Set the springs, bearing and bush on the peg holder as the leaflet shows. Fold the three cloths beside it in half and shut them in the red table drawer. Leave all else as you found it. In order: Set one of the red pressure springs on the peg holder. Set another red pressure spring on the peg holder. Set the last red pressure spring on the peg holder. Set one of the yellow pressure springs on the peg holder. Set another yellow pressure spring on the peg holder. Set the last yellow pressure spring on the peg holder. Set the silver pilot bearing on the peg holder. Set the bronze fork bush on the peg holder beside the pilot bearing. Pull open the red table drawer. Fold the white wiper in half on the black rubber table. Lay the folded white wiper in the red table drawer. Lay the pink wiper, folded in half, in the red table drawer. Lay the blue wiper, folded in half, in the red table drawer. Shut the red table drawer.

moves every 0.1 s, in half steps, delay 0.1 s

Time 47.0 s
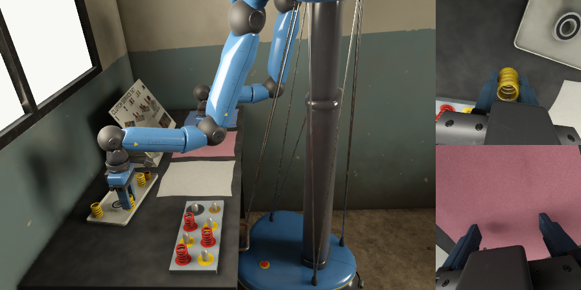C529 R471677599500600500545500589094e550624612 L416657463500600500508500600032e484617500

L574500447
L575502448
L574500447
L575500445
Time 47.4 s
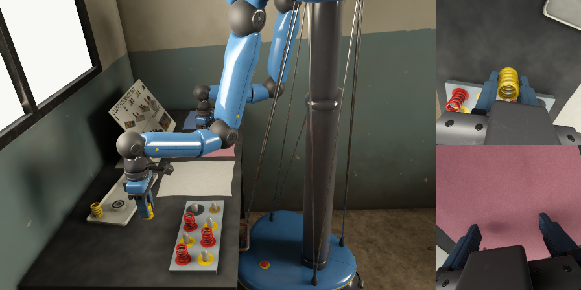C529 R471677599500600500545500589094e550624612 L432658451500600500508500600032e493620499

L575500445
L574500447
L574500447
L574500447
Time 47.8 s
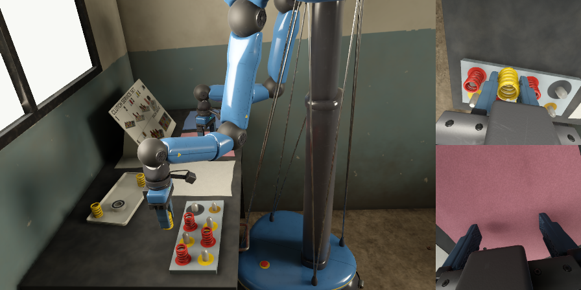C529 R471677599500600500545500589094e550624612 L449658439500600500508500600032e499621497

L574500447
L573500448
L561504455
L548510466
